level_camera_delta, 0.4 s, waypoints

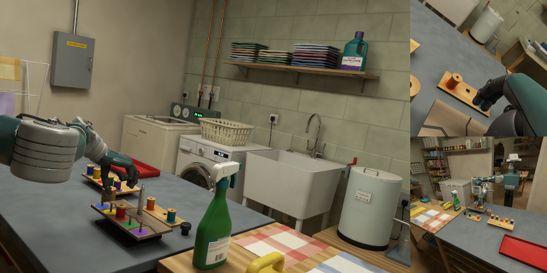R -209 340 1011, 18 97 17, 73 -25 63, 52, tips 15 13 125, 24 80 126, 6 80 126, -10 40 66, -21 39 59. Base. Camera 454, 2 15 99, 99 -15 0

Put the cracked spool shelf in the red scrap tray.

R520510422508492492499t500500500i500500500m500500500r500500500l500499499 B500500500
